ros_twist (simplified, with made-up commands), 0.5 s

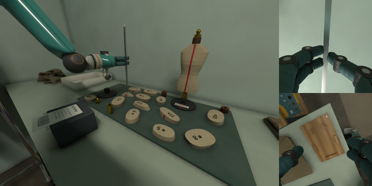R 363 -398 1091, 0 0 -100, -100 8 0, 72, tips 0 -46 146, 12 44 146, -12 44 146. L 431 531 1016, 98 21 -2, -21 98 1, 1, tips 0 10 145, 12 -9 146, -12 -9 146. Base. Head 52 24. Camera 165 73 1056, 57 72 -40, 78 -62 0

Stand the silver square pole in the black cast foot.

right_twist: {linear: {x: 0.000, y: 0.000, z: 0.000}, angular: {x: 0.00, y: 0.00, z: 0.00}}
right_gripper: {position: 0.073}
right_thumb: {thumb_x: 0.000, thumb_y: 0.000, thumb_z: 0.000}
right_index: {index_x: 0.000, index_y: 0.000, index_z: 0.000}
right_middle: {middle_x: 0.000, middle_y: 0.000, middle_z: 0.000}
left_twist: {linear: {x: -0.157, y: 0.155, z: -0.016}, angular: {x: 0.00, y: 0.01, z: -0.01}}
left_gripper: {position: 0.000}
left_thumb: {thumb_x: 0.000, thumb_y: 0.000, thumb_z: 0.000}
left_index: {index_x: 0.000, index_y: 0.000, index_z: 0.000}
left_middle: {middle_x: 0.000, middle_y: 0.000, middle_z: 0.000}
cmd_vel: {linear: {x: 0.000, y: 0.000}, angular: {z: 0.000}}
head: {pan: 0.00, tilt: 0.00}
